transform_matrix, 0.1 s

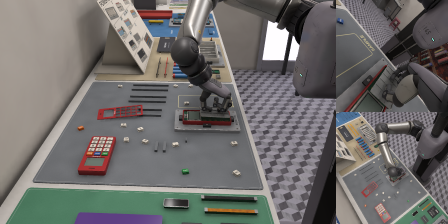R 332 7 33, 5 -1 -100, -100 0 -5, 6, tips 15 25 90, 16 50 91, 6 38 53, -8 36 48. Base. Camera 417 764 473, 5 -86 -50, -100 -6 -1
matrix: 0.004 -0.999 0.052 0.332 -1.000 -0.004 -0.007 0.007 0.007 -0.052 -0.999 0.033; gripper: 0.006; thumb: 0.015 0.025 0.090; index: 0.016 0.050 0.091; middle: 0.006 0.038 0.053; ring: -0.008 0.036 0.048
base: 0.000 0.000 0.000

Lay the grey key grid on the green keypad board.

matrix: 0.006 -0.999 0.051 0.331 -1.000 -0.006 -0.006 0.006 0.007 -0.051 -0.999 0.030; gripper: 0.000; thumb: 0.015 0.029 0.088; index: 0.016 0.046 0.089
